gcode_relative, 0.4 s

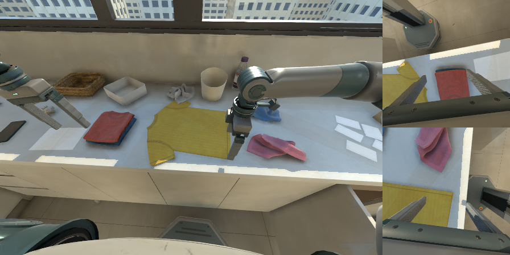R 456 -119 92, 0 0 -100, -100 8 0, 128. L 412 489 178, 3 -18 -98, 1 98 -18, 128. Base. Head 6 47. Camera 133 10 521, 67 7 -74, 10 -99 0

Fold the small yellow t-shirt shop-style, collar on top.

T2 G91 G1 X-9.3 Y-26.5 Z-38.1 A-5.3 B-1.5 C-6.0 S128.0
